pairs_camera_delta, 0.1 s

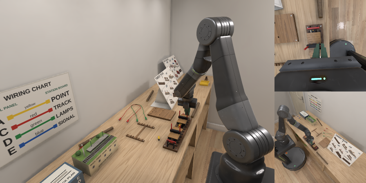R 333 143 1042, 19 80 57, 86 14 -48, 4. Base. Camera 651, -6 -92 -38

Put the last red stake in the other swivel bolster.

position x=+0 y=+2 z=+1 grip=-4 | base forward=+0 left=+0 turn_left=+0.0
